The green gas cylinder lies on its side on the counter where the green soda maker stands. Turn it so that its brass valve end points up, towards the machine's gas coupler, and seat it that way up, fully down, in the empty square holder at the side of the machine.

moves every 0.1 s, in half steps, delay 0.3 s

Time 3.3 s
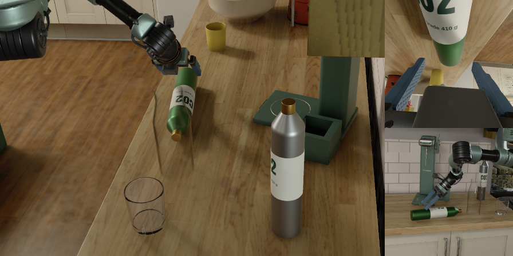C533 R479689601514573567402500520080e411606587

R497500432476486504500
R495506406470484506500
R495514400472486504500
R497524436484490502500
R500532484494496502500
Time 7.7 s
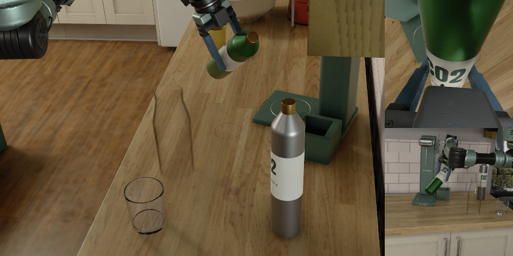C533 R515660557537593498421530446059e421613586

R557476461476482480500e522522492
R557480461476482480500e526522490
R559480461476480480500e528522488
R559482461476480480500e528526486
R558484463476480480500e528528484
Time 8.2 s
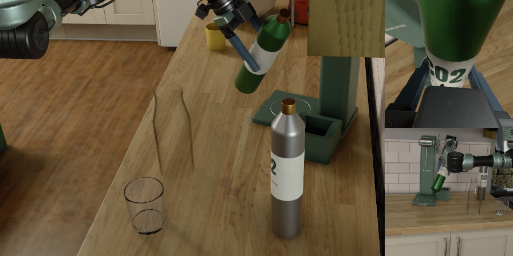C533 R531655546554583486439527426059e428619584

R558488463474480480500e528532482
R552490467474482480500
R546490473476482480500
R538492480476480480500
R530494482476480482500
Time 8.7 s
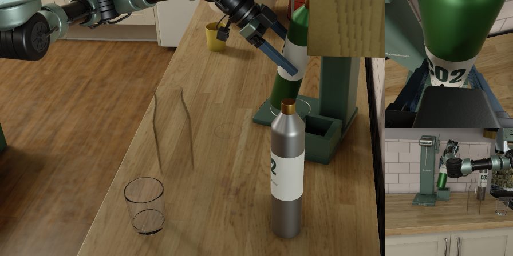C533 R549653536571567480459516410059e436628580

R522494488482484484500
R514492492488490488500
R504492496494496492500
R498492498498498496500
hold
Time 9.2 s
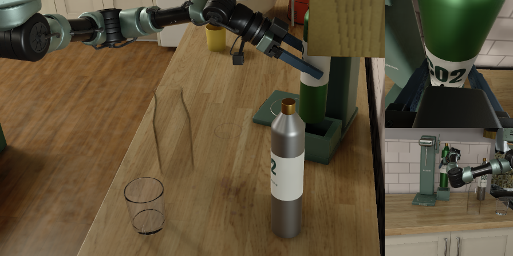C533 R558654531584551481477502403059e439641575

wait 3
R496492500
hold
R496492500
hold
hold
R498504502500500500500
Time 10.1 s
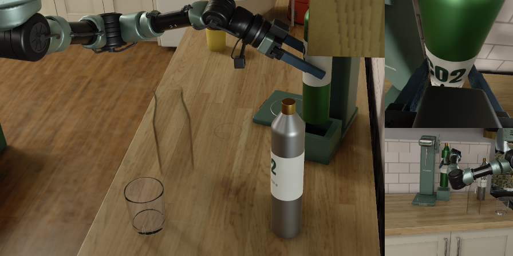C533 R559653531585549482479501402059e439643574

R498514504500500502500
R498518504
R498516502
R496518500e494508498
R496524498e494510498
R496530500e492518496
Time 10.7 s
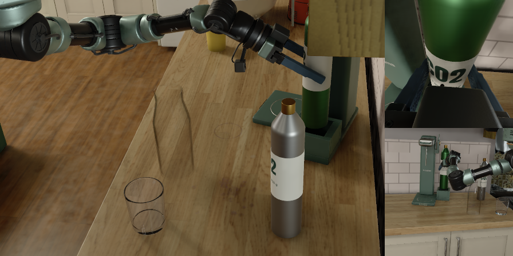C533 R559657532585550482479500402059e439644574

R496536500e490522494
R496532502e492518492
R498524500e494514494
R496516500e496510496
R496508500e496506498
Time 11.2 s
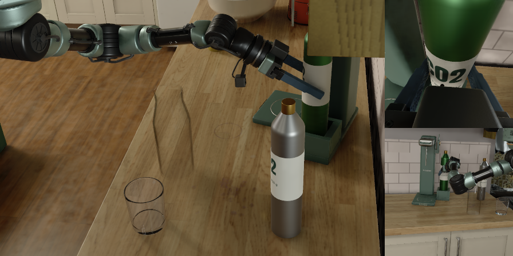C533 R559667531585550482479500402059e437649572

R496502500
hold
R498498498
hold
R500502498498500500521
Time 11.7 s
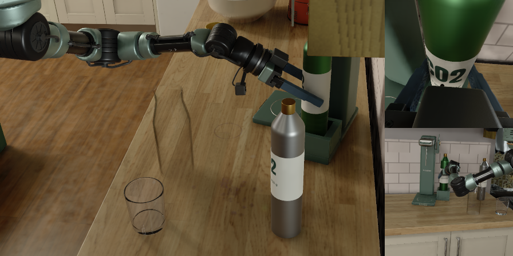C533 R559671532585550482479500402059e436651571

hold
hold
hold
R496502502
R482490506
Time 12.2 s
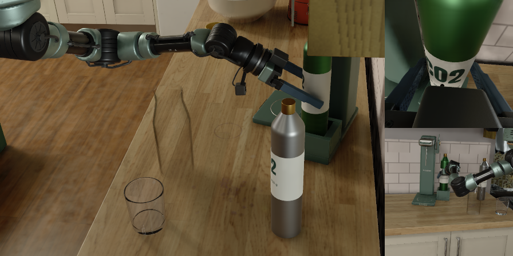C533 R559671531585549481479500402080e436651571

R464476508
R442460513
R426446517
R418442519e438476533
R420444519e436472531
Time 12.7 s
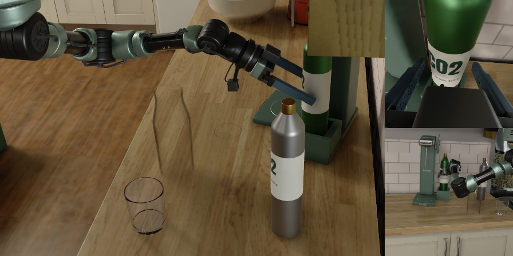C533 R553668533585550481479500402080e432652572

R432452515e446478521
R450464511e462484512
R474482506e480492506
Re496496502
hold
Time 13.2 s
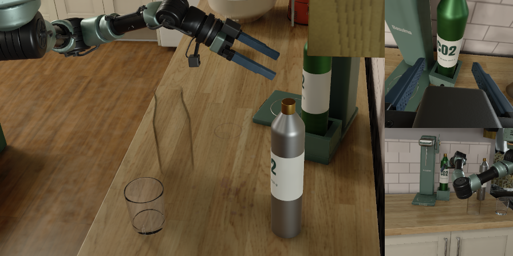C533 R533653537585550482479500402080e416647580

hold
R500498500
hold
hold
hold
hold
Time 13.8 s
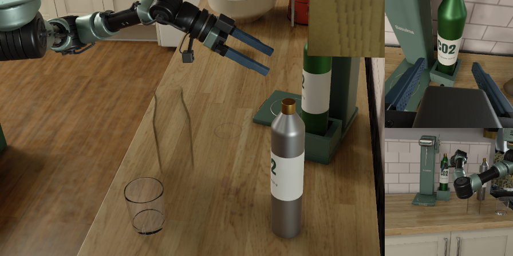C533 R531651538585550481479500402080e413646580

hold
hold
hold
hold
hold
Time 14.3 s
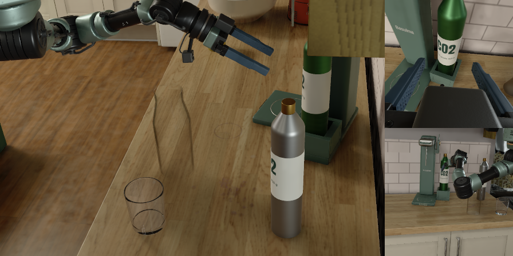C533 R531651538585550481479500402080e413646580

hold
hold
hold
hold
hold
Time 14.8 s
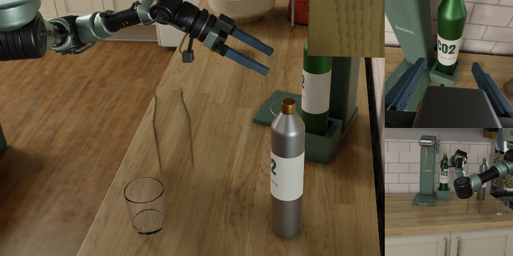C533 R531651538585550481479500402080e413646580

done
